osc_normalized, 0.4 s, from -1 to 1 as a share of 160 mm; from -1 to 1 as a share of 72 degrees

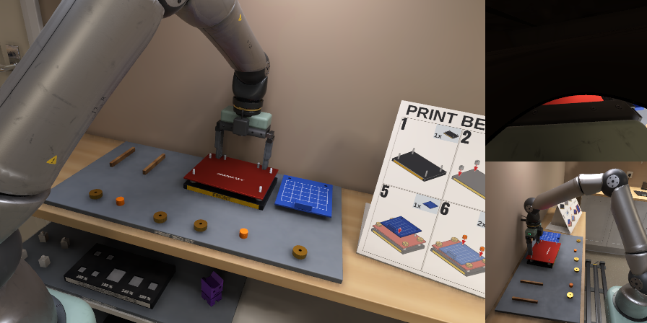R 531 -208 908, -2 0 -100, -7 -100 0, 110. Camera -142 -354 1261, 87 18 -46, 25 -96 9

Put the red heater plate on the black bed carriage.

[-0.042, 0.020, 0.115, 0.001, -0.001, 0.083, -1.00]
